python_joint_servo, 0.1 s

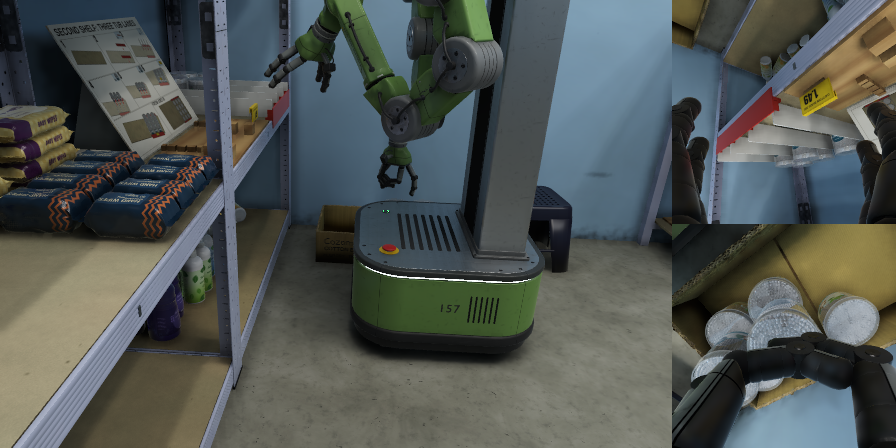R joints 82 -37 23 97 149 100 99, 107 -391 227, 0 0 -100, 85 -53 0, 0, tips 18 27 96, 18 -3 120, -18 54 147, -18 -54 147. L joints -41 -24 56 111 133 133 27, 392 -84 611, 46 -43 -78, 79 59 14, 126, tips 18 74 147, 18 -74 147, -18 -74 147, -18 74 147. Torso joints 270. Base. Camera 222 1321 817, 4 -92 -39, -100 -6 3
right.servo_j([1.435, -0.638, 0.402, 1.692, 2.602, 1.754, 1.728])
right.gripper.move(0.000)
right.move_thumb(0.018, 0.027, 0.096)
right.move_index(0.018, -0.003, 0.120)
right.move_middle(-0.018, 0.054, 0.147)
right.move_ring(-0.018, -0.054, 0.147)
left.servo_j([-0.720, -0.410, 0.983, 1.944, 2.313, 2.322, 0.474])
left.gripper.move(0.126)
left.move_thumb(0.018, 0.074, 0.147)
left.move_index(0.018, -0.074, 0.147)
left.move_middle(-0.018, -0.074, 0.147)
left.move_ring(-0.018, 0.074, 0.147)
torso.move(0.270)
base.move(0.000, 0.000, 0.000)

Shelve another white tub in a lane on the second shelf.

right.servo_j([1.433, -0.633, 0.396, 1.685, 2.607, 1.742, 1.736])
right.move_thumb(0.018, 0.028, 0.099)
right.move_index(0.018, -0.012, 0.111)
right.move_middle(-0.018, 0.055, 0.147)
right.move_ring(-0.018, -0.055, 0.147)
left.move_middle(-0.018, -0.073, 0.147)
